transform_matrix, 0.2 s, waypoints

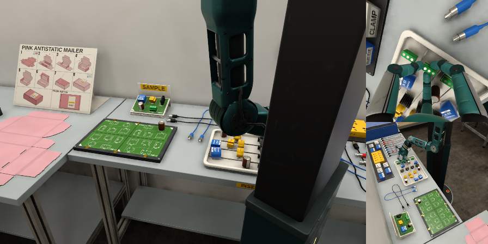R -11 -361 25, 11 -21 -97, -47 85 -24, 18, tips 0 -17 151, 15 9 152, -15 9 152. Base. Camera -211 431 534, 60 -64 -49, -73 -68 -1
matrix: -0.877 -0.468 0.113 -0.011 -0.481 0.850 -0.214 -0.361 0.004 -0.242 -0.970 0.025; gripper: 0.018; thumb: 0.000 -0.017 0.151; index: 0.015 0.009 0.152; middle: -0.015 0.009 0.152
base: 0.000 0.000 0.000

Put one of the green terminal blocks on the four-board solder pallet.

matrix: -0.878 -0.466 0.113 -0.011 -0.479 0.851 -0.215 -0.361 0.004 -0.243 -0.970 0.034; gripper: 0.003; thumb: 0.000 -0.012 0.149; index: 0.005 0.003 0.147; middle: -0.005 0.003 0.147
